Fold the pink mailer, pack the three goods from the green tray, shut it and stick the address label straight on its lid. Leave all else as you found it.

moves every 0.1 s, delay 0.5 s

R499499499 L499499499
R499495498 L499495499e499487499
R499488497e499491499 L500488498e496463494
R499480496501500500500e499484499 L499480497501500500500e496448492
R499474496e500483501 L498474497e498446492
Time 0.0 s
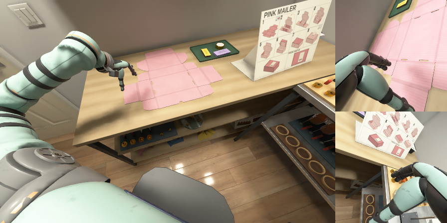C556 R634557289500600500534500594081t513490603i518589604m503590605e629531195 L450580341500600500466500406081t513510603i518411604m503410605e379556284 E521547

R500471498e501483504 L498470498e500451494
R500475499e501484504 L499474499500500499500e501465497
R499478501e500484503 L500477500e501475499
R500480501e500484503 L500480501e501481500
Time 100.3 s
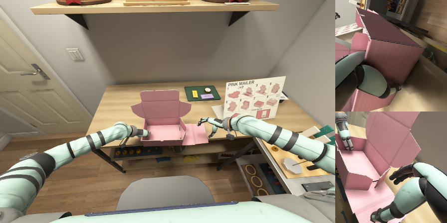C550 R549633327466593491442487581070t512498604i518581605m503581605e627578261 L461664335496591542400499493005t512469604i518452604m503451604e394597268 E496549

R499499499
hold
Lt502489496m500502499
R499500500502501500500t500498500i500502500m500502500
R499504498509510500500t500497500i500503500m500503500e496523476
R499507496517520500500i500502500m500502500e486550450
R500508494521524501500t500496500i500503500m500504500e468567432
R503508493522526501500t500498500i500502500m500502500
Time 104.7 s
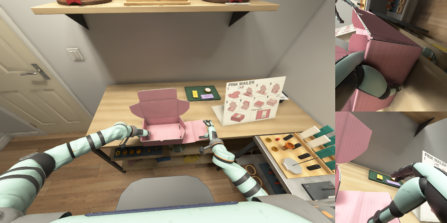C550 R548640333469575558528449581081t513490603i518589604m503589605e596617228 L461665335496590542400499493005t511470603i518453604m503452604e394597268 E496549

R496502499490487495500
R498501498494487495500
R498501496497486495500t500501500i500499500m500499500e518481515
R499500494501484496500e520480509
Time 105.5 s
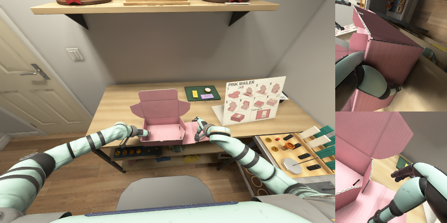C550 R538639333477596517494482598081t513490603i518589604m503589605e605610254 L461665335496590542400499493005t511470603i518453604m503452604e394597268 E496549

R500498494507483497500t500502501m500499500
R500497494507483497500
R500497495506483497500i500499500m500498500
R498498496505483498500i500499500
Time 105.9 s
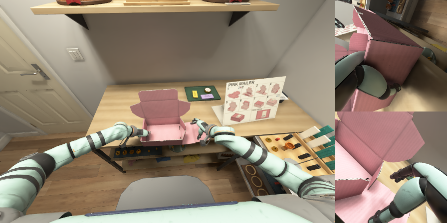C550 R538640330479597516469478592081t513491603i518584606m503588605e613602256 L461665335496590542400499493005t511470603i518453604m503452604e394597268 E496549

R495497498505482498500
R490497501504482499500
R487497504502482501500
R486498505500481501500
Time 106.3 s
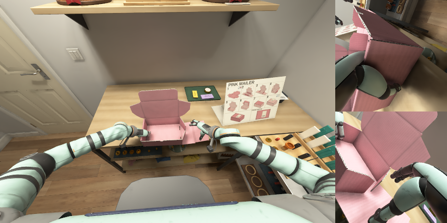C550 R538639328479595521446471579081t513492604i518586605m503587605e619594258 L461665335496590542400499493005t511470603i518453604m503452604e394597268 E496549

R486499506500482501500
R484502506500483501500
R481505506500484501500
R481509506500485500500
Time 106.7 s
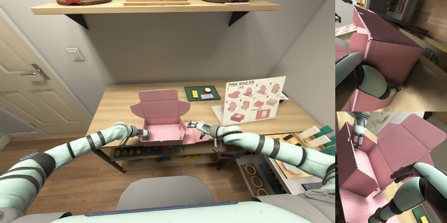C550 R536639327476594523426467559080t513493604i518585605m503586605e622584266 L461665335496590542400499493005t511470603i518453604m503452604e394597268 E496549

R482513506500485500500
R484517506500483500500
R487519506500483500500
R492513503500489500500
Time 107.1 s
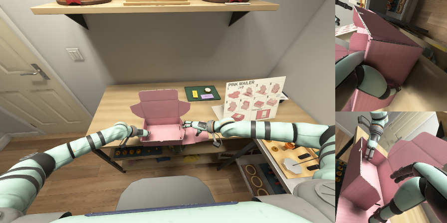C550 R529639329469593517414465536080t513493604i518585605m503586605e617568285 L461665335496590542400499493005t511470603i518453604m503452604e394597268 E496549

R497504500
hold
L500502499
hold
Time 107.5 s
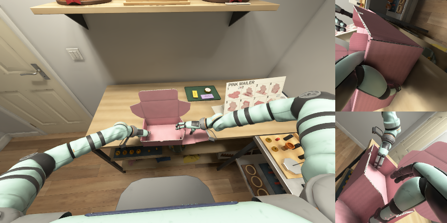C550 R522645332464593510408463514080t513493604i518585605m503586605e600558304 L461665335496590542400499493005t511470603i518453604m503452604e394597267 E496549

hold
R512479499499501500500
R524463499496504501500
R526473495490511504500 Lt502490497i499507497
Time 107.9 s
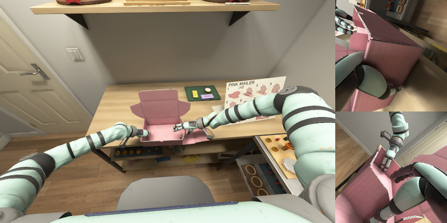C550 R520649332463593506407463505080t513493604i518585605m503586605e593558308 L461665335496590542400499493005t511470603i518453604m503452604e394597267 E496549

R524491492483518506500
R522500492479522507500
R521502492478524507500
R520502492478524507500
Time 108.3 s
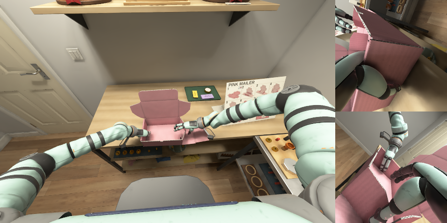C550 R522646332464593506407463506080t513493604i518585605m503586605e596555307 L462665335496591542400499493005t511470603i518453604m503452604e394597267 E496549

R519501492479523507500
R518500494479524507500
R517499494478524507500
R517499495479523507500
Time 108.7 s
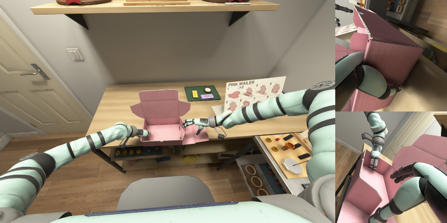C550 R533639330457590495415462537080t513493604i518585605m503586605e605550301 L461665335496591542400499493005t511471603i517453604m503452604e394597267 E496549

R516499497479523507500e508495491
R516498498478524507500e509496489
R516497499478524507500e511497486
R517496500479523506500e510496486
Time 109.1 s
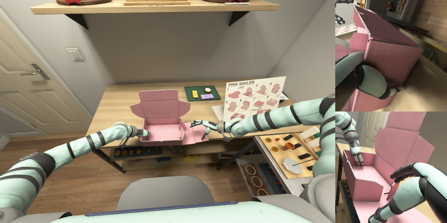C550 R541640327444581484440474576080t513493604i518585605m503586605e613551294 L461665335496591542400499493005t511470603i517453604m503452604e394597268 E496549

R517496501479523506500e507493490
R517496503479524507500e504490494
R516498504479524507500
R517499506480522506500 Lt501489497i500505498
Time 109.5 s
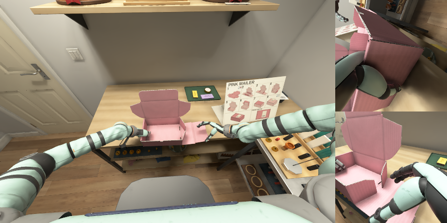C550 R548639326429568481474499596080t513493604i518585605m503586605e617549289 L461665335496591542400499493005t511471603i517453604m503452604e394597268 E496549

R517504507482519505500
R515515505487514504500
R512527503493508502500
R510535503
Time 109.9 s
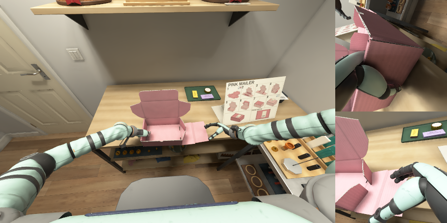C550 R556638327418555489508531595080t513493604i518585605m503586605e621547285 L461665335496591542400499493005t511471604i517453604m503452604e394597268 E496549

R507537502e492530509
R498529501500501499500e495527503
R489517501
R481506500
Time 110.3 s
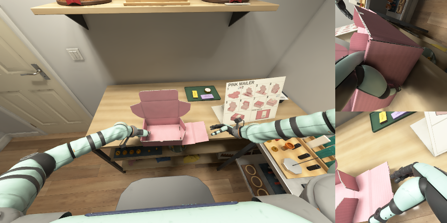C550 R563641330412547500530556577080t513493604i518585605m503586605e621547284 L461665335496591542400499493005t511470604i517453604m503452604e394597268 E496549

R475501499
R474498499500500500500
R474494498
R479487496
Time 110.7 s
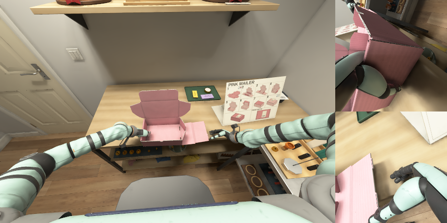C550 R565656331411546501531558575080t513493604i518585605m503586605e618558288 L461665335496591542400499492005t511470604i517453604m503452604e394597268 E496549

R484479494
R486475494
R486474495
R485474497
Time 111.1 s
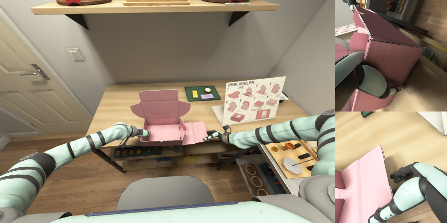C550 R556658331412547501532558575080t513493604i518585605m503586605e615562290 L461665335496591542400499493005t511470604i517453604m503452604e394597268 E496549

R484475499
R481476499
R480478499501498500500
R482484498505494497500i501495502
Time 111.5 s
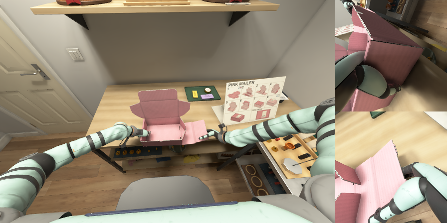C550 R548651329412547502532558575081t513493604i518586605m503586605e612555295 L461665335496591542400499493005t511470604i517453604m503452604e394597267 E496549

R487490497508490494500i502494503
R492495495511486491500i502492503e496498503
R495498495514484490500i502491503e502504499
R498500496515483489500e501505499
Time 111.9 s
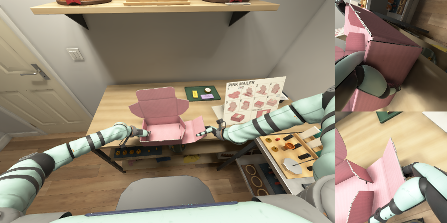C550 R542640328412547502533558575081t513493604i517590604m503586605e609545298 L461665335497590542400500493005t511469604i517452604m503451604e394597267 E496549

R499500497516483488500e502504499
R499501497516483488500i501496501e503505497
R499500497515483489500e505506496
R499500497515483488500e504504497
